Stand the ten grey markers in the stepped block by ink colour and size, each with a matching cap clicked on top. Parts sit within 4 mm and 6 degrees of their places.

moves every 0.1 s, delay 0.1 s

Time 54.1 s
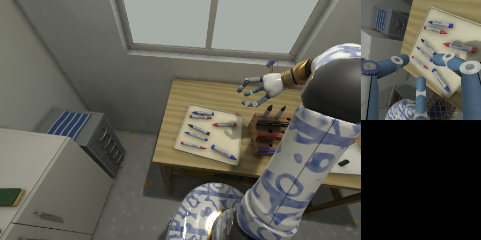C552 R564619370441577524570564467042t500471647i525515646m475515647e557541293

R462538505491494485500e474504514
R462540505493494484500
R462541505494493484500
R462540505495492484500
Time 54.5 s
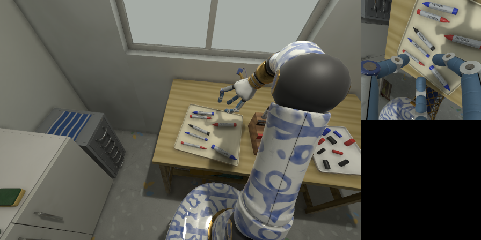C552 R549636371458590509584542467042t500471647i525515646m475515647e547544300

R462541504496491484500
R461541504498491483500
R463542504499491483500
R466541503500491484500
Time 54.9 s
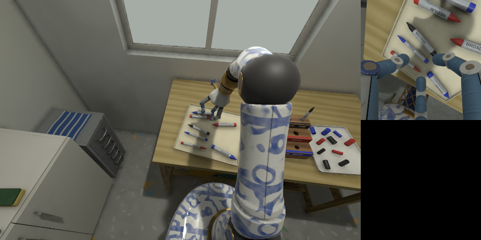C552 R534653373480598499595520477042t500471647i525515646m475515647e534550307

R473537502502492486500
R481532501503493488500
R490523500502495492500
R497514500
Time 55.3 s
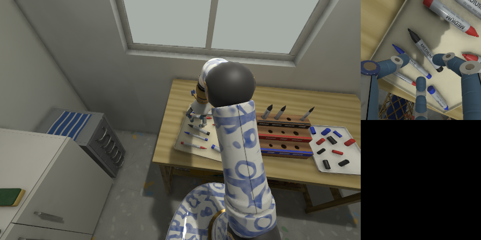C552 R524668374499600500599501489042t500471647i525515646m475515647e522556311

R501506500
hold
hold
hold
hold
